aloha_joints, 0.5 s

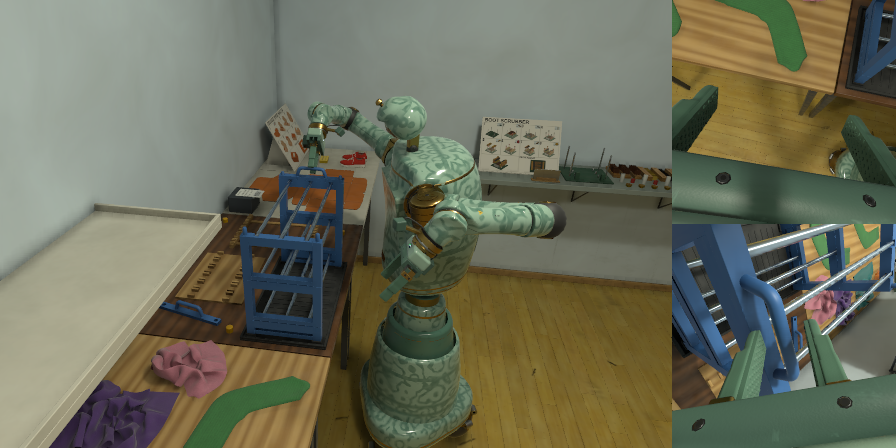R joints 119 63 -82 127 -78 69 -119, 397 -116 389, 17 71 -69, 16 67 73, 36. L joints 86 147 -63 130 140 -70 -9, 243 526 343, 63 0 -78, -18 -97 -15, 110. Torso joints 289. Base. Camera 443 1506 1004, -7 -89 -46, -100 7 2
[1.509, 2.559, -1.106, 2.263, 2.435, -1.222, -0.160, 1.00, 2.079, 1.106, -1.425, 2.223, -1.357, 1.203, -2.080, 0.32, 0.289, 0.000, 0.000, 0.000]

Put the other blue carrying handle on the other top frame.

[1.509, 2.560, -1.106, 2.263, 2.435, -1.222, -0.160, 1.00, 2.097, 1.128, -1.408, 2.210, -1.335, 1.247, -2.117, 0.32, 0.289, 0.000, 0.000, 0.000]
